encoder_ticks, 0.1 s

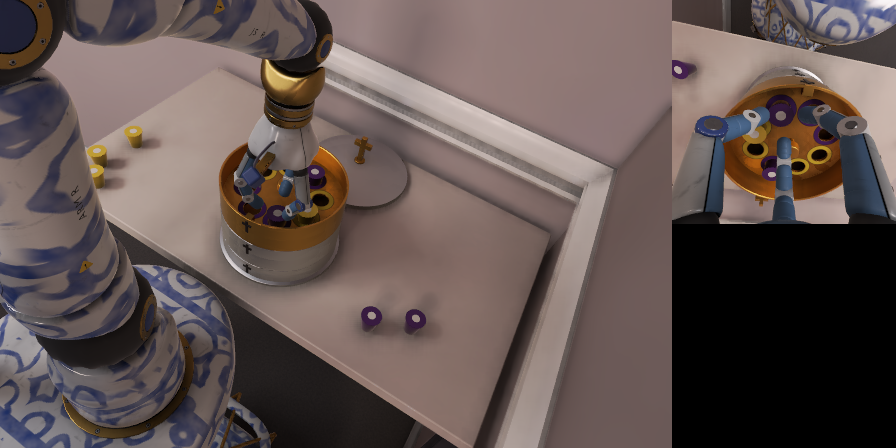R joints -28 -7 -32 127 -4 62 -72, 339 -30 158, -7 1 -100, 34 94 -1, 37, tips 0 -27 146, 23 13 147, -23 13 147. Torso joints 449. Base. Camera -44 -277 664, 60 23 -77, 51 -85 14
1727,1970,1681,3497,2005,2756,1227,37,0,-27,146,23,13,147,-23,13,147,449,0,0,2048

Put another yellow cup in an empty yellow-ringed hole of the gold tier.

1698,1936,1743,3483,2003,2800,1324,41,0,-30,146,25,14,147,-26,14,147,449,0,0,2048
